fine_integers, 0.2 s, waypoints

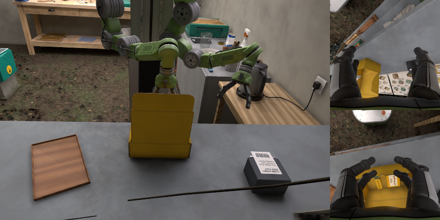R 429 134 131, 0 0 -100, 2 100 0, 42, tips 18 -29 147, 18 29 146, -18 29 146, -18 -29 146. L 340 472 127, 43 -25 -87, 50 86 0, 126, tips 18 74 147, 18 -74 147, -18 -74 146, -18 74 147. Base. Camera 1342 165 674, -84 -2 -54, -7 100 6
42864,13355,13114,-357,-31410,73,4153,1819,-2893,14655,1842,2859,14643,-1842,2855,14637,-1842,-2867,14644,34028,47153,12663,6834,25381,-1831,12610,1840,7395,14674,1842,-7401,14667,-1842,-7395,14632,-1842,7412,14667,0,0,0

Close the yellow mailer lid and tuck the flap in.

42989,13141,13090,-362,-31401,42,4162,1816,-2900,14653,1842,2892,14616,-1842,2812,14630,-1842,-2824,14637,34150,46945,12727,6839,25388,-1819,12610,1840,7385,14679,1842,-7320,14642,-1842,-7330,14656,-1842,7327,14643,13,-21,0
